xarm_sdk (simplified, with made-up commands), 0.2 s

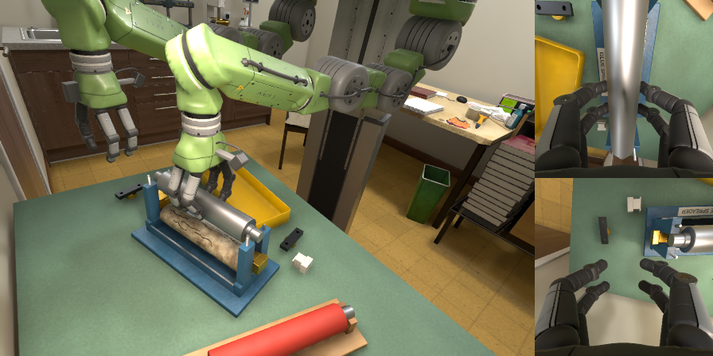R 704 -213 1045, 0 0 -100, 0 100 0, 45, tips 19 -30 146, 18 30 146, -18 30 146, -18 -30 146. L 661 2 995, 0 0 -100, 100 0 0, 36, tips 19 25 146, 18 -27 146, -18 -27 146, -18 26 146. Base. Camera 955 312 1336, -72 -43 -54, -57 81 11
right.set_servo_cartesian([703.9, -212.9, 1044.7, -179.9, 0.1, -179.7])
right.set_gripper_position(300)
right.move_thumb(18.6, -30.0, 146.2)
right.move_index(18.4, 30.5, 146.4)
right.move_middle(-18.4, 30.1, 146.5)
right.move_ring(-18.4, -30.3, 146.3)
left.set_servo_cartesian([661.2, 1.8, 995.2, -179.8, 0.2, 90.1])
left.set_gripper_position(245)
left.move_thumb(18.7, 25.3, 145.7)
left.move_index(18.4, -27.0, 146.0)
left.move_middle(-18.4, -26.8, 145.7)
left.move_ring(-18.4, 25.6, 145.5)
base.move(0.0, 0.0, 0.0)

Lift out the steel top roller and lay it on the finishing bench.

right.set_servo_cartesian([703.0, -212.8, 1045.0, -179.9, 0.1, -179.7])
right.set_gripper_position(298)
right.move_thumb(18.6, -29.6, 146.2)
right.move_index(18.4, 30.2, 146.3)
right.move_middle(-18.4, 29.7, 146.4)
right.move_ring(-18.4, -30.5, 146.3)
left.set_servo_cartesian([660.5, 5.3, 1031.2, -179.9, 0.1, 90.3])
left.set_gripper_position(147)
left.move_thumb(18.9, -8.4, 129.0)
left.move_index(18.4, 21.5, 118.6)
left.move_middle(-18.4, 20.6, 119.2)
left.move_ring(-18.4, -21.0, 118.8)
base.move(0.0, 0.1, 0.0)
